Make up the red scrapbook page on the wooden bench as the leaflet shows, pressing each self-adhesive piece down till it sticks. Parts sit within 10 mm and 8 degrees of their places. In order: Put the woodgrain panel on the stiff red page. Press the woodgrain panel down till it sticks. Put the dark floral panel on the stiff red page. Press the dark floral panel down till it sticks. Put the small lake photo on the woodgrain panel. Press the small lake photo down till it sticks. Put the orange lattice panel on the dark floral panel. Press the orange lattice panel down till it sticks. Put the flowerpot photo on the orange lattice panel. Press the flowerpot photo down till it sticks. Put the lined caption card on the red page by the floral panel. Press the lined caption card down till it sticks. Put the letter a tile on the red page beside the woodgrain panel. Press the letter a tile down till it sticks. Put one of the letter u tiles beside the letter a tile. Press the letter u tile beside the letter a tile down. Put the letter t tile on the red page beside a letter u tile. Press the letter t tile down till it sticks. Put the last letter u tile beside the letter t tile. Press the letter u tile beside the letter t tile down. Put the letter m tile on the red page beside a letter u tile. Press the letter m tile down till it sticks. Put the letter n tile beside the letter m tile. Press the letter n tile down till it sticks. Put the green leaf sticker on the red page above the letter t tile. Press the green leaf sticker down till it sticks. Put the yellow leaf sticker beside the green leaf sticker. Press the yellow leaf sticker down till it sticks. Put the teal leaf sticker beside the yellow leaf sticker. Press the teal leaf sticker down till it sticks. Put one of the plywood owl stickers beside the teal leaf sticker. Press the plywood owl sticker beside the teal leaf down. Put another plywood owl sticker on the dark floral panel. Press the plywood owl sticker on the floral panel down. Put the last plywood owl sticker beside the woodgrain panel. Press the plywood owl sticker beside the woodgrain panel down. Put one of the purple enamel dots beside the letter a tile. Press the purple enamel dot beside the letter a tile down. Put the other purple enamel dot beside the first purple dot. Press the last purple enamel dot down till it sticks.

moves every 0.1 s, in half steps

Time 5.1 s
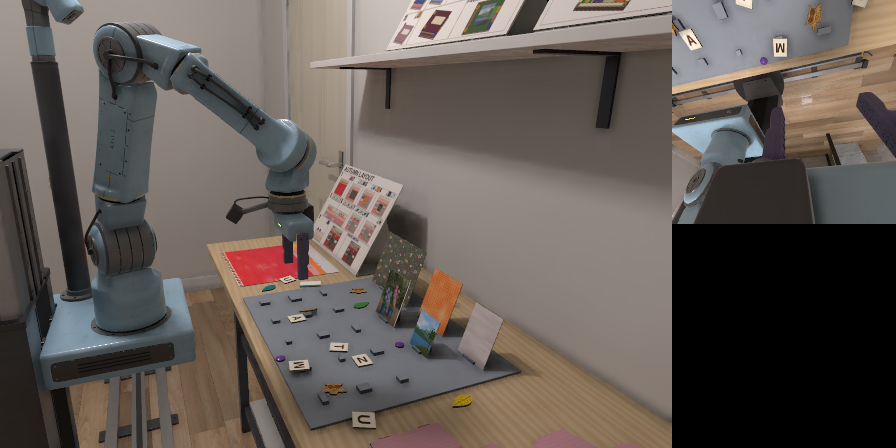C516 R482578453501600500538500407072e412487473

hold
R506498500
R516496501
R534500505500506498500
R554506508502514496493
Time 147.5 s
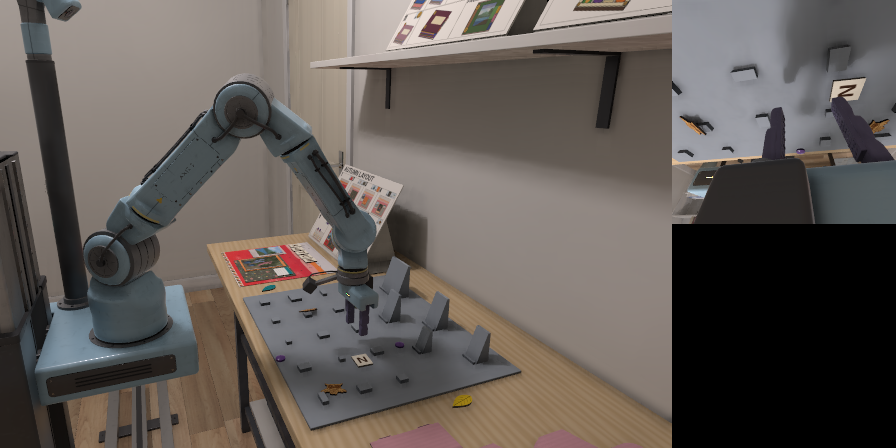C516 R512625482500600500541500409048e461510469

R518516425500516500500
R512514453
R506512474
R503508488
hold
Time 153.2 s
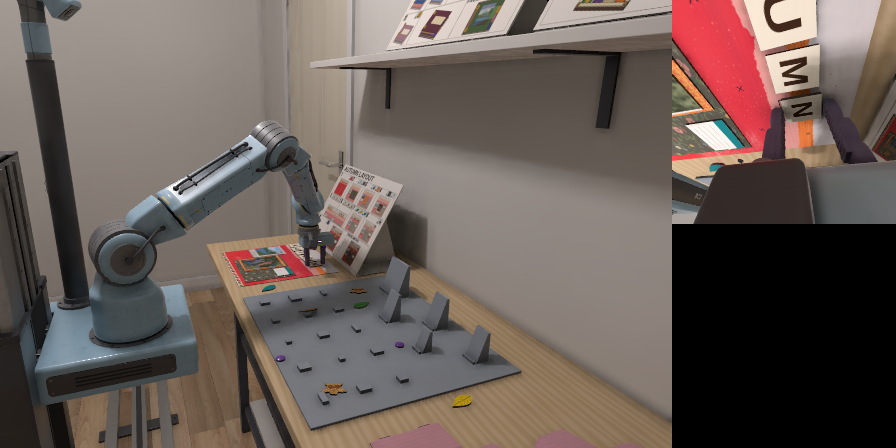C516 R481636600500600500592500539045e464535537

hold
hold
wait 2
R498500500
hold
hold
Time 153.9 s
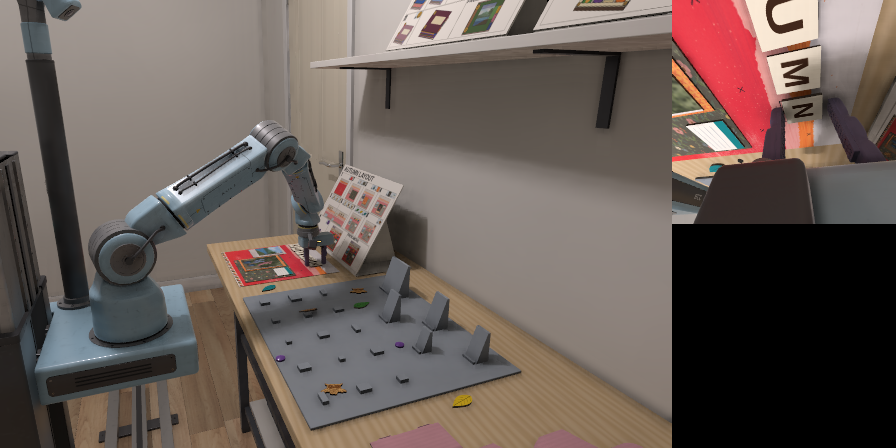C516 R481636601500600500592500540044e464535537

hold
R502492500
R506484500500500500460
R516486505500500500460
R525496512500500502460
R521506510500500502466
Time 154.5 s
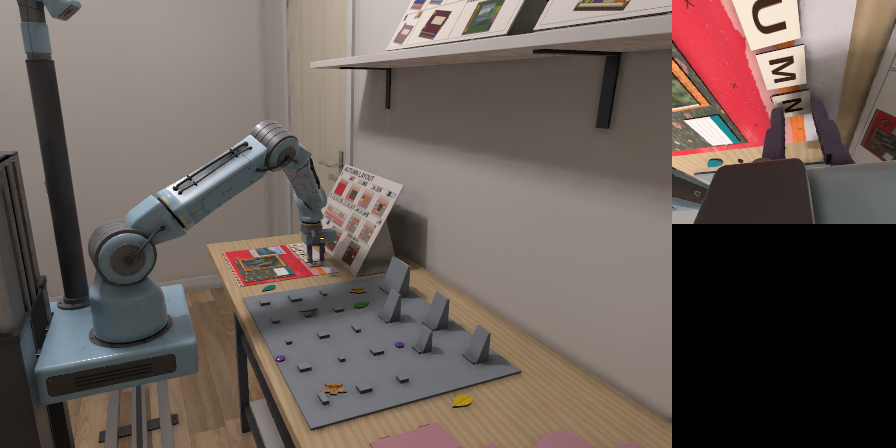C516 R484633602500600500592500540021e465536537

R512510505
R504512502
R500512502
R500508500
hold
hold
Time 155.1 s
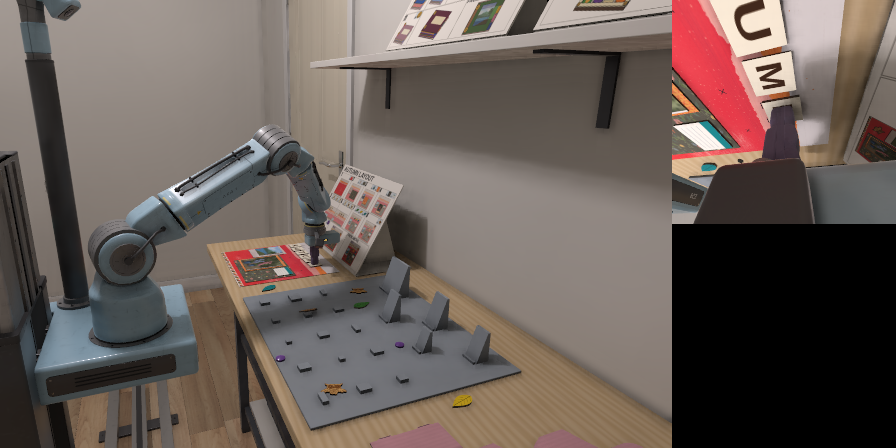C516 R486635603500600500592500540000e465538538

R500500500500500500510
R500488498
R503470492
R505456482500504500500
R515458463500516500500
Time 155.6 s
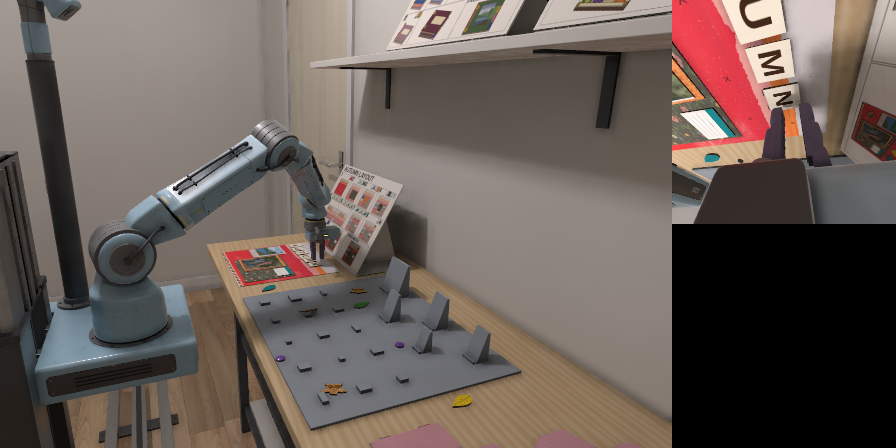C516 R486630601500600500592500539016e465534535

R525466440500530500508
R535476416500542500500
R540482405500552500511e507462434
R544488395500560500500e507466432
R544494395500564500508e505470440
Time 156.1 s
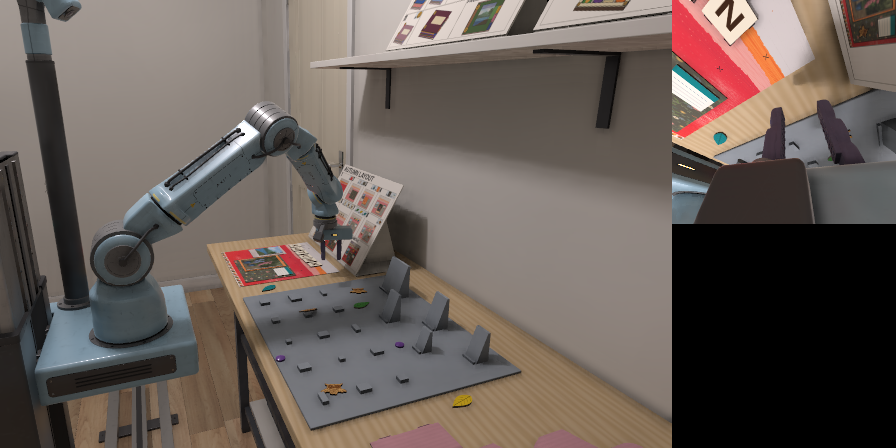C516 R496623578500600501600500498034e466523520

R542498397500566500500e502472446
R542502399500566500500e502478450
R542504397498566500500e504484452
R542506395498564500500
R540510403500556500500
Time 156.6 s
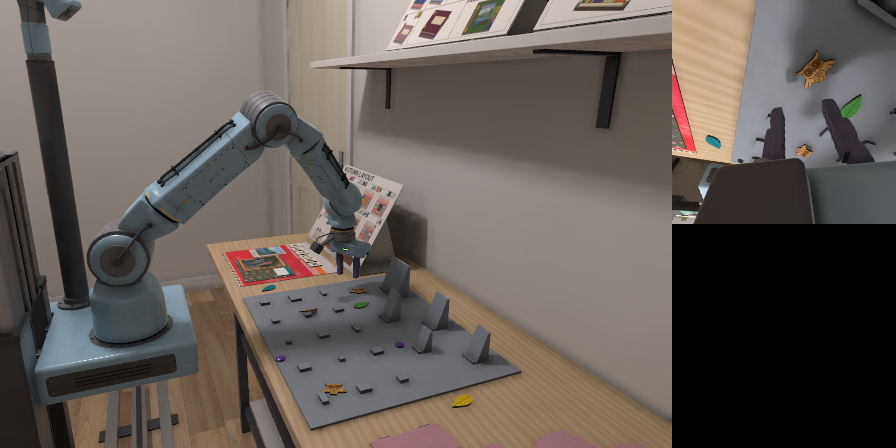C516 R508624550500600500580500439039e467517505

R537512413500546500500
R530512426500536500500
R522512444500524500500
R515514463500512500500
R510512479
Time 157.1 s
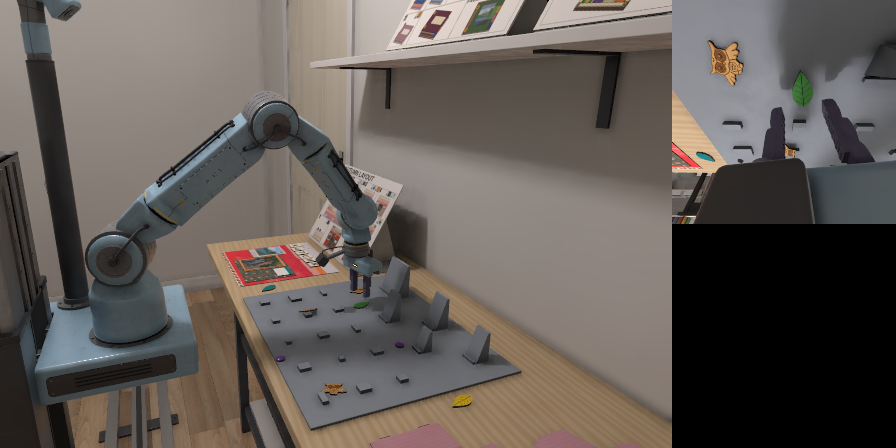C516 R515627532500600501558501419039e469518497

R505506490
hold
hold
R498508500
R498518500500498500500
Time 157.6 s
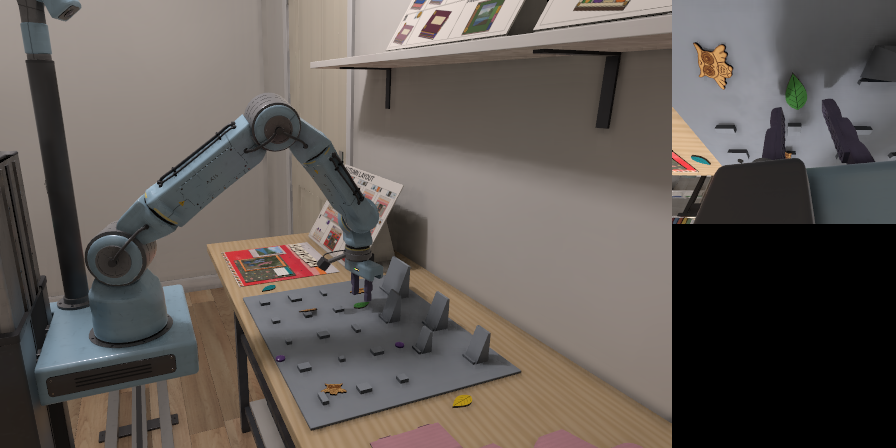C516 R516629531500600501558500419039e470519497

R498526500
R500528500
R500524500
R500516500500498500478
R500508498
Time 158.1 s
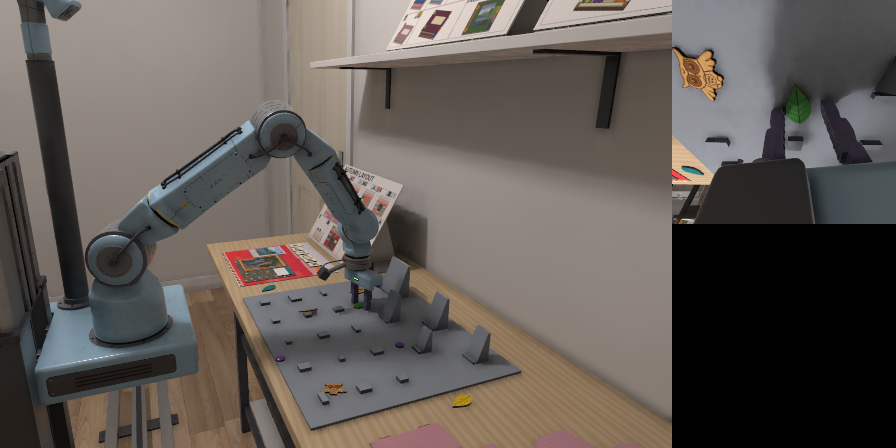C516 R516635531500600501560501420033e472522498

R502502496
R502500496
hold
R500500498
hold
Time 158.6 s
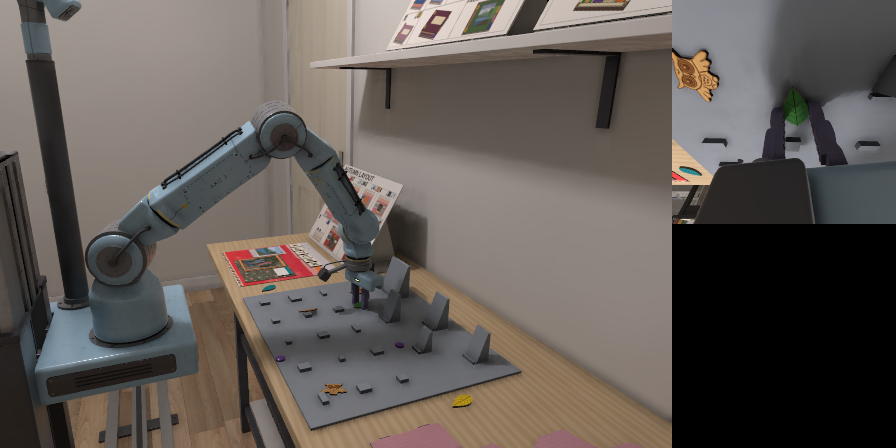C516 R516635530500600501560500420025e473522497

hold
hold
R500490500
R500478502500502500500
R493464515500504500500
R483454533500508500500
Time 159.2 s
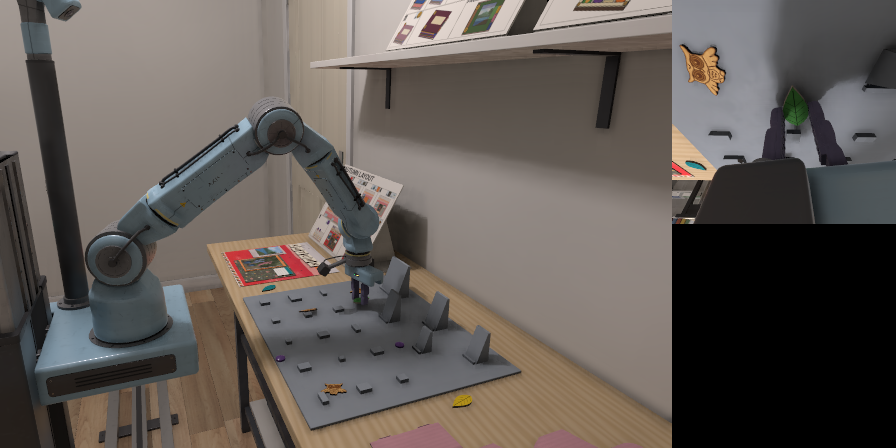C516 R516631531500600501559501419025e470520497

R469456558498518500500
R460466579498528500500
R448476598500538500500
R444480606500546500500
R443488610500550500500
